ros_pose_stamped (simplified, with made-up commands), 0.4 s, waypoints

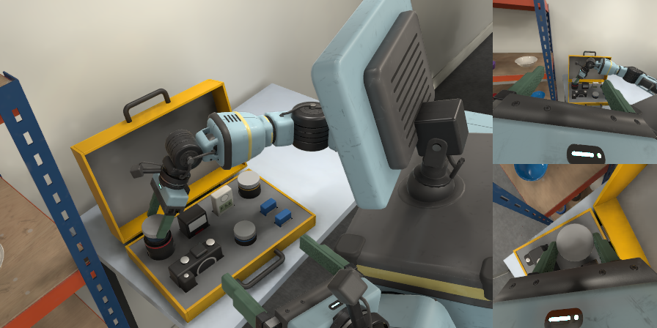R 624 73 130, 28 39 -87, 82 -58 0, 67. L 178 300 488, 91 -40 -9, -41 -90 -17, 110. Base. Camera -10 612 961, 42 -63 -65, -87 -49 -8
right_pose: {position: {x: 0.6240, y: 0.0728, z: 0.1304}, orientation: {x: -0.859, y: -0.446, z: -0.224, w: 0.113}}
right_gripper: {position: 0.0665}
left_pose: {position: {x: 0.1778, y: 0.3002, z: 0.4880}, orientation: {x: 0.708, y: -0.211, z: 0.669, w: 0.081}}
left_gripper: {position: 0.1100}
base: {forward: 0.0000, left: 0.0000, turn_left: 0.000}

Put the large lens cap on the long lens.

right_pose: {position: {x: 0.6252, y: 0.0764, z: 0.1199}, orientation: {x: -0.858, y: -0.447, z: -0.226, w: 0.118}}
right_gripper: {position: 0.0565}
left_pose: {position: {x: 0.1775, y: 0.2995, z: 0.4884}, orientation: {x: 0.708, y: -0.212, z: 0.669, w: 0.081}}
base: {forward: 0.0000, left: -0.0001, turn_left: 0.000}
